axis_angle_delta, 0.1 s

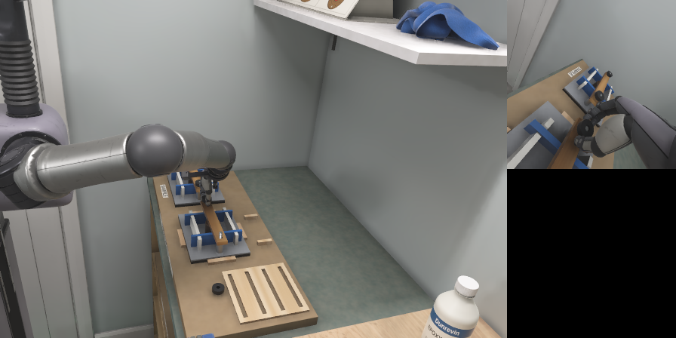R 459 8 94, -1 -1 -100, 6 100 -1, 24, tips 12 19 105, 20 57 105, 5 56 105, -8 36 47. Base. Camera 236 -925 679, 31 84 -45, 95 -31 9

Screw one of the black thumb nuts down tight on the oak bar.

position: 0.1 -0.1 0.0; rotation: 0.01 0.00 1.00 38.5; gripper: 3.1; thumb: 0.0 -0.3 0.0; index: 0.0 0.5 0.0; middle: 0.0 0.5 0.0; ring: 0.0 0.0 0.0
base: 0.0 0.0 0.0
